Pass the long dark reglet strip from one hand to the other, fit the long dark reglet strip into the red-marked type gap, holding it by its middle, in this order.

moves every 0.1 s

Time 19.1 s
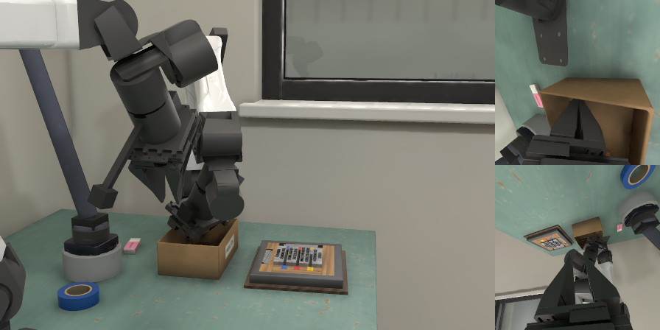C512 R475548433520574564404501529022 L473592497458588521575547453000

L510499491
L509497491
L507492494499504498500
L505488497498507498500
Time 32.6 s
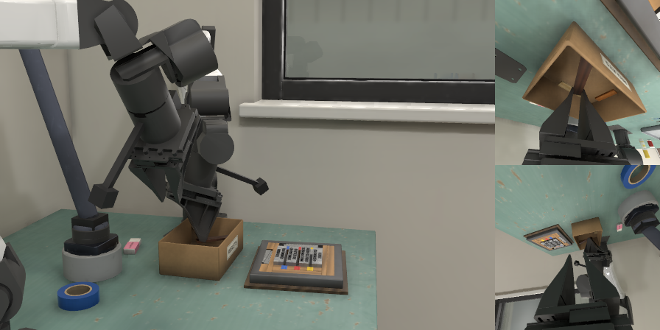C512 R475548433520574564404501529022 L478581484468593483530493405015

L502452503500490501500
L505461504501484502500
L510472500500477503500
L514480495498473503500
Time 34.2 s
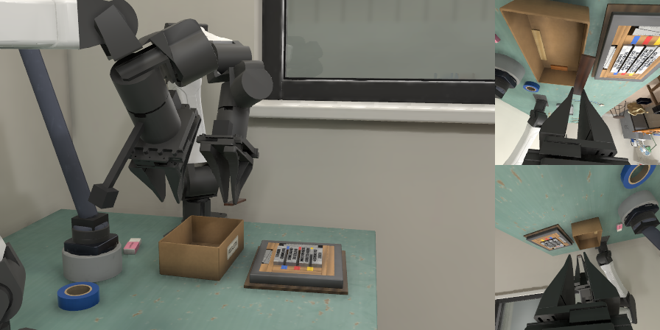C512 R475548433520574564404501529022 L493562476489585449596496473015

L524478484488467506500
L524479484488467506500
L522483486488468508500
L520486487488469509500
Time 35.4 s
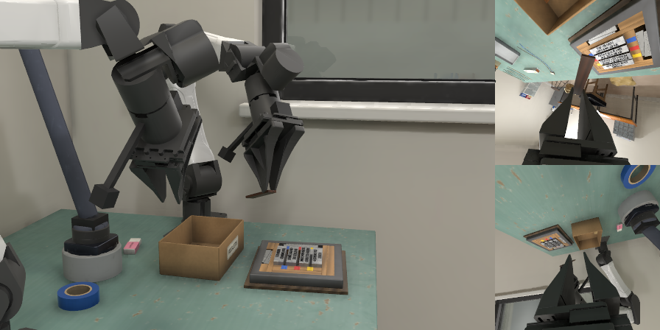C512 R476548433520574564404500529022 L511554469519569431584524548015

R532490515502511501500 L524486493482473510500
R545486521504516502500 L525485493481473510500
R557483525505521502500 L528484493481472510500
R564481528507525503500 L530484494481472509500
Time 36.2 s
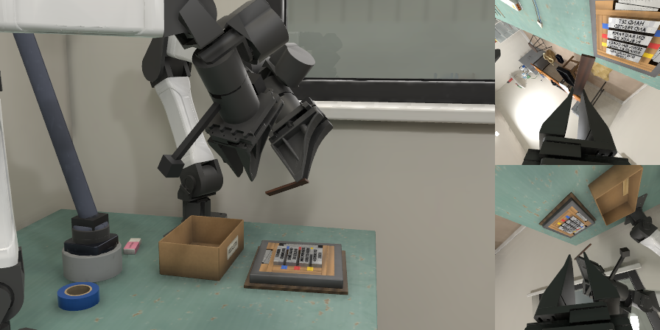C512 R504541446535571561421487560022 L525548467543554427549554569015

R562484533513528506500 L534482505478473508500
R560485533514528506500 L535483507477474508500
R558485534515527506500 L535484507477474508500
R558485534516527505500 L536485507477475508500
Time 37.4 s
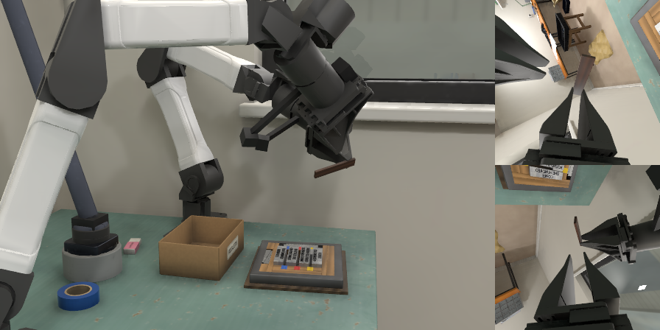C512 R537534463558558557460459582022 L544541471569535436504586552015

hold
hold
L504505502500498501500
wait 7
R506509506502500501500
R507517507504499503500
R509524510506498505500
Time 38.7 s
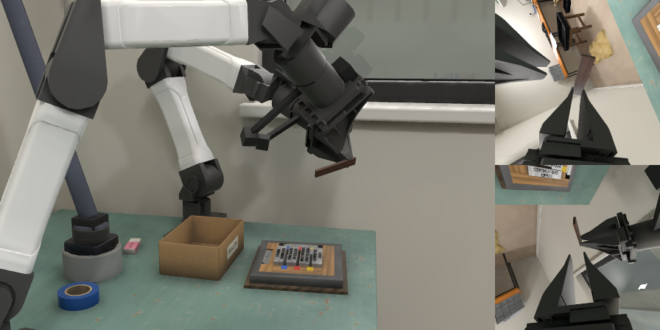C512 R537533463558557558460458582022 L545540471569535436504586551015

R509530512508497506500
R507533514509496507500
R506531513509496506500
R506525513
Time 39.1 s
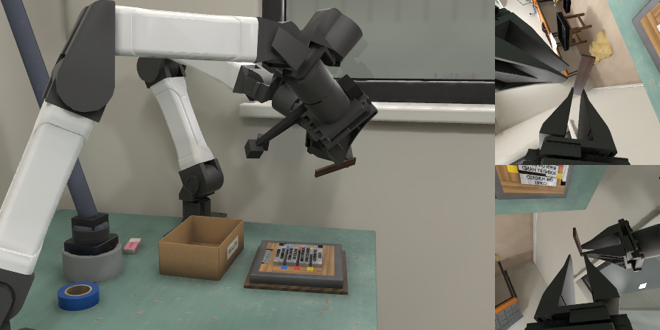C512 R539540466554556562460452578022 L545540471569535436504586551015

R506519514505499502500
R505515513
R504514511502500500500
R503514508
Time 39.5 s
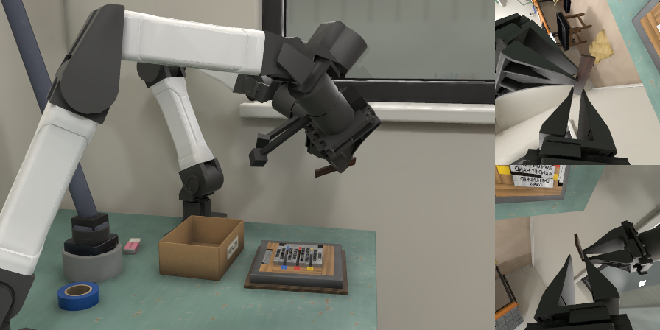C512 R540542468554554565459449576022 L545540471569535436504586551015

hold
hold
hold
hold
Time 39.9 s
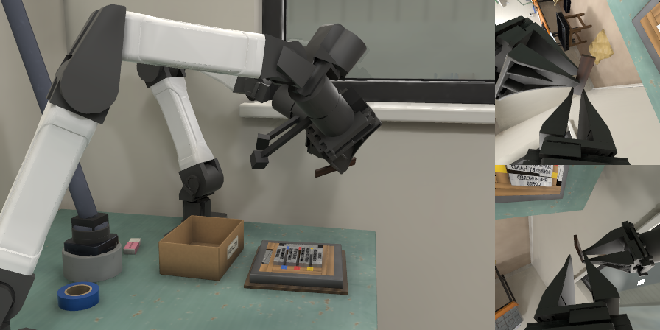C512 R540543469554553565459449575022 L545540471569535436504586551015

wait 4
R497502504500500500500
R495492504501500498500
R493489504
R493488504501501498500
R494487503
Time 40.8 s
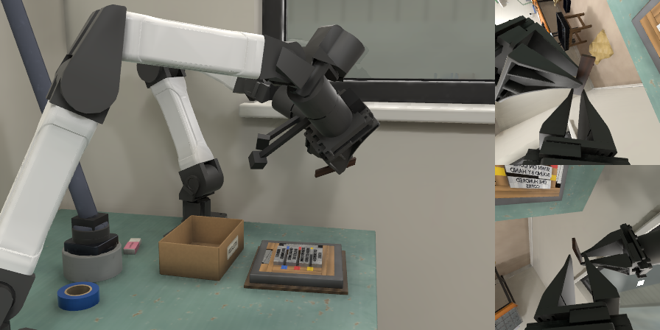C512 R539543470554553566458449575022 L545540471569535436504586551015

R495488502501501497478
hold
R496490500501501498500
hold
R496490501
hold
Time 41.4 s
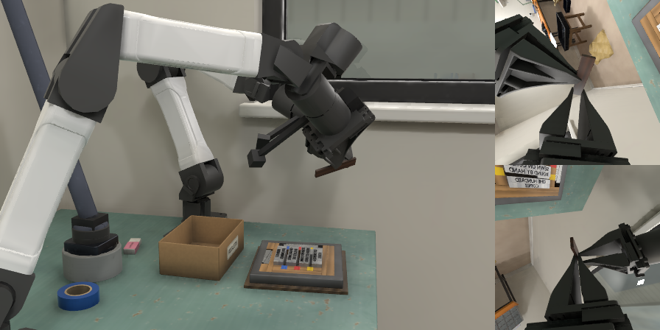C512 R539542470554553565459449576003 L545540471569535436504586551015

hold
L504505502500498501525
hold
hold
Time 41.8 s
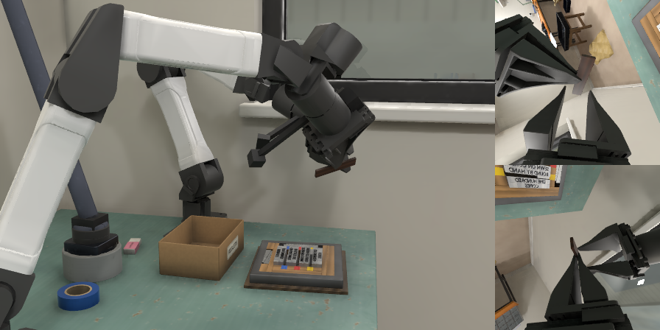C512 R539542470554553565459449576003 L545540471569535436504586551040

hold
L502500504500499500500
L499491507500501499500
L497484513500501498500
L494479521
R496495502500499498500 L484477528500502499500
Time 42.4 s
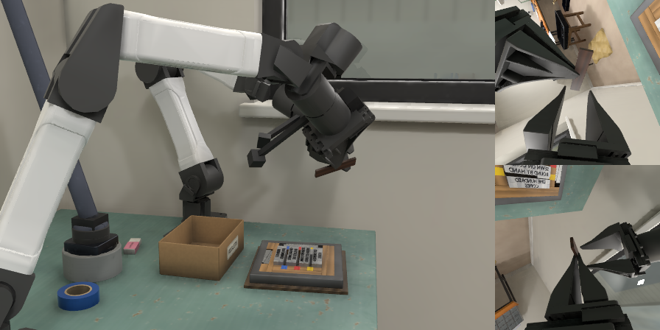C512 R539542470554553565459449576003 L545540474570535437503586551040

R497504504497496500500 L472482533500503501500
R495511505493491499500 L457489535501503502500
R491516506489486498500 L444493534502504504500
R488519508485481497500 L441496530502504504500
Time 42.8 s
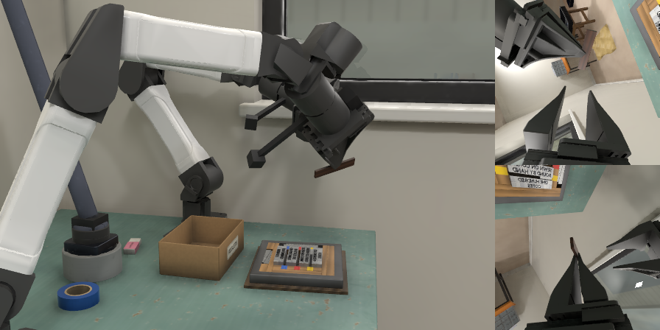C512 R539542470553554565456452576003 L538531484572530437507587550040

R484524508482478497500 L448498524502504505500
R481528507480476497500 L462503516503503506500
R479529505479474497500 L476508509
R479531503480473497500
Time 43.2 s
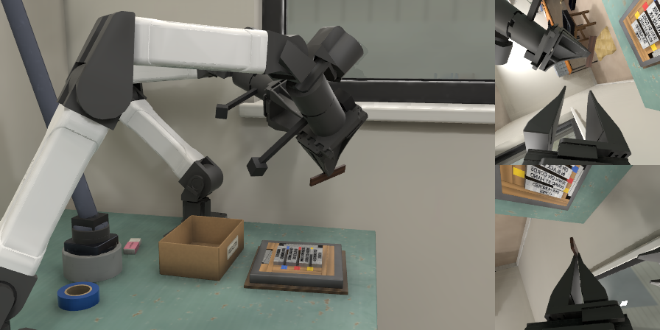C512 R536547473544562565440466573003 L526528491570531436507586550040

R479533502480473496500 L492503502501502503500
R479535502481472496500
R480537502482471496500
R481538503483470496500
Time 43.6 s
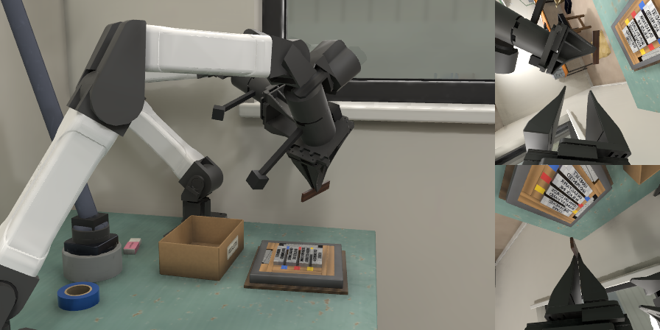C512 R531555473532571562424481562003 L525530491569535436504586551040

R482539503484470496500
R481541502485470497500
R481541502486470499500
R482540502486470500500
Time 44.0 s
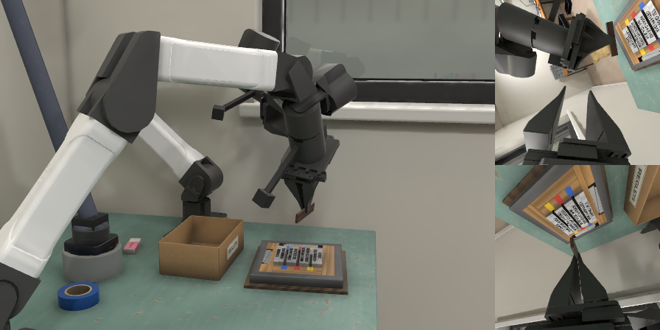C512 R526565474520579558410491543003 L525530491569534436504586551040

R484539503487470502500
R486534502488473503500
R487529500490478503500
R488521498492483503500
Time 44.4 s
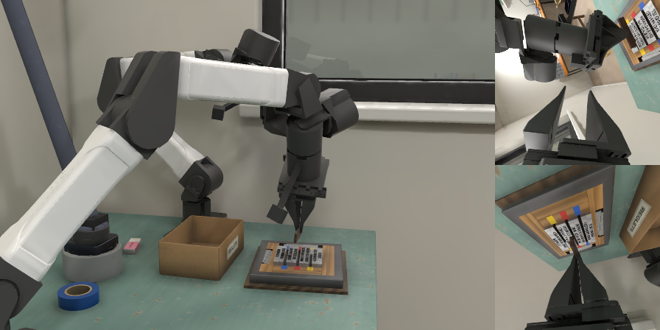C512 R524574475507585552403494522003 L525530491569534436504586551040

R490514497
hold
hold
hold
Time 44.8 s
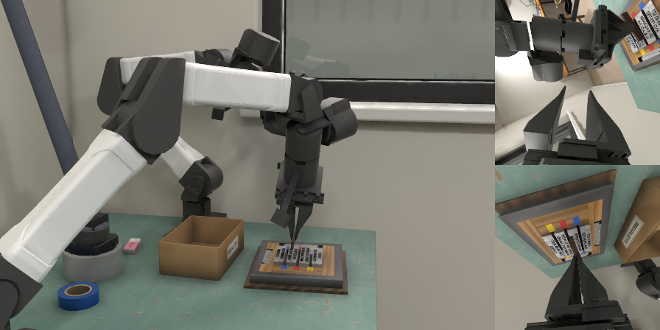C512 R522576473501587549401493515003 L525530491569534436504586551040

hold
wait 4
R501499504500500497500
R503494505501501494500
R504494507502502492500
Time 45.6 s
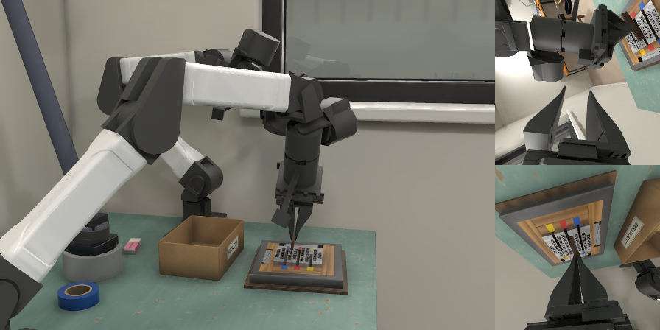C512 R522577474502587548401494514003 L525530491569534436504586551040

R503497506502502492500
R506503506501502494500
R509510505501501496500
R509514503500501498500
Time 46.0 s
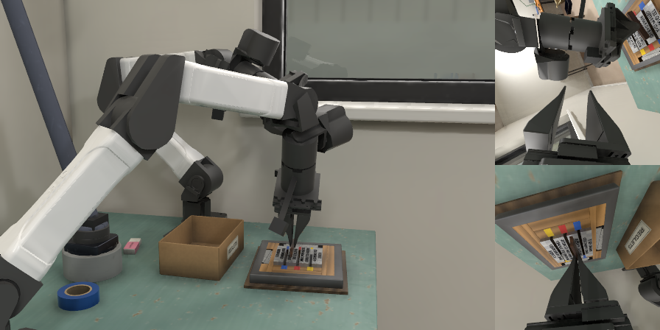C512 R522579474504588548401497515003 L525530491569534436504586551040

R507517500
R507516500499500500500
R508515500500500500500
R508514501500500500500
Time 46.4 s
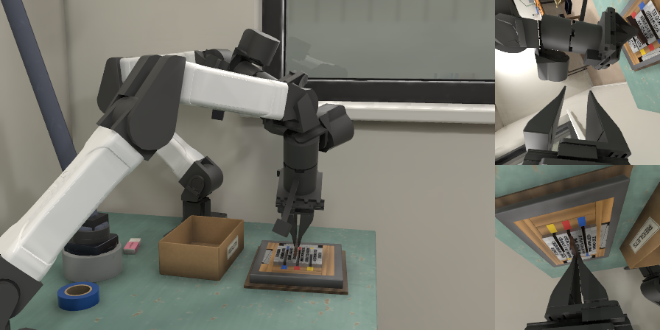C512 R524580475506587549401498515003 L525530491569534436504586551040

R509511502500500499500
R510511502
R510511502501499499500
R510512501
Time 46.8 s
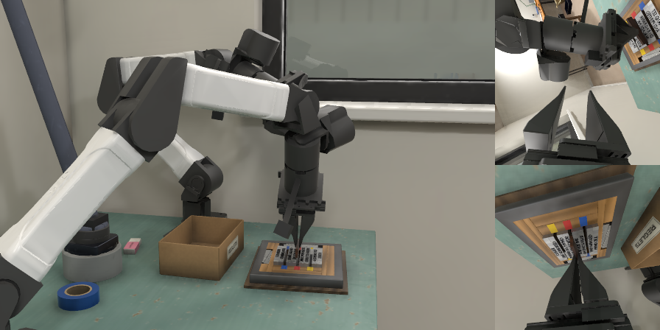C512 R525580475507587550401499515003 L525530491569534436504586551040

R509512500500499499500
R505505501500500497500
R502499502499500495500
R500498503499500494500
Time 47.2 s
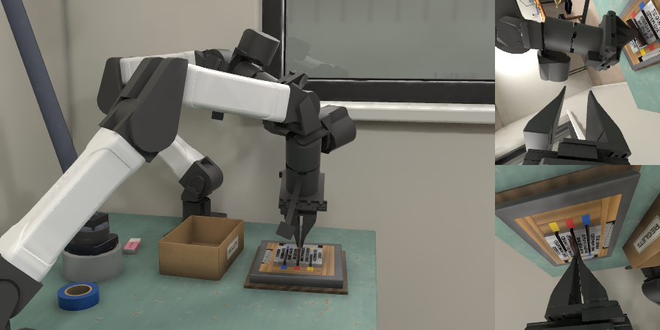C512 R525581475507586550401499515003 L525530491569534436504586551040

R498498504499501494500
R501499507500501495500
R502503511500500497500
R502506512
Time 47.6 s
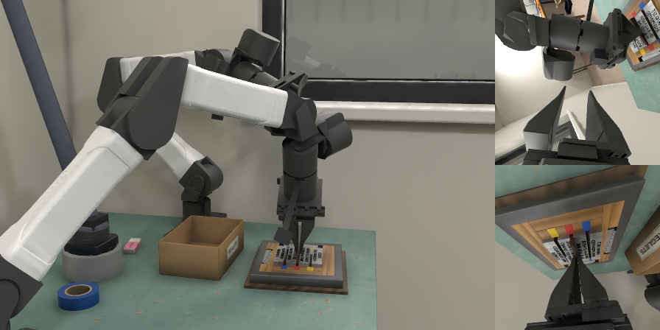C512 R525583476509587549401502515003 L525530491569534436504586551040

R501506511
R501500509502500499500
R500493508504500499500
R500492508
R500492508504499498500
hold
L497496501
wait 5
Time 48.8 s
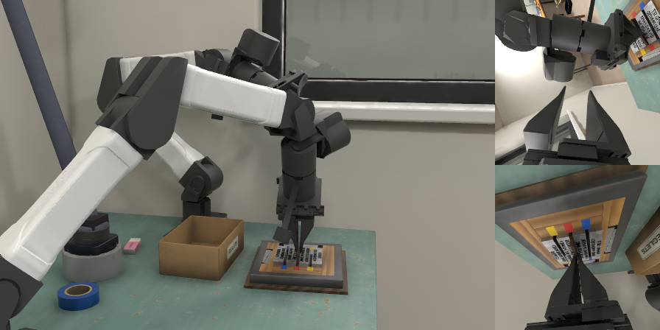C512 R525583477510587549401502515003 L525530491569534436505586551040

R500492507504499499515
R500491505503500498500
R501482502
R502472497503499497500
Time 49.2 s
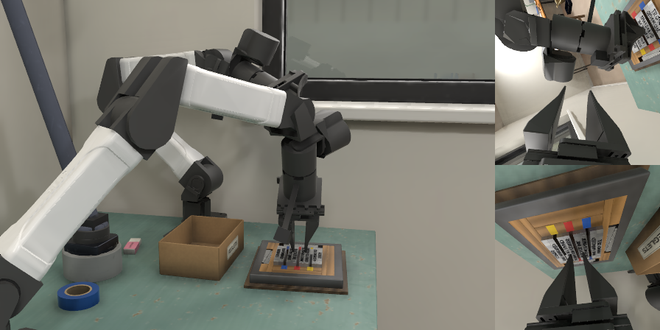C512 R525583477510586549401503515018 L525530491569534436505586551040

R501460489
R499449481
R495440469503499498500
R492439457502499499500
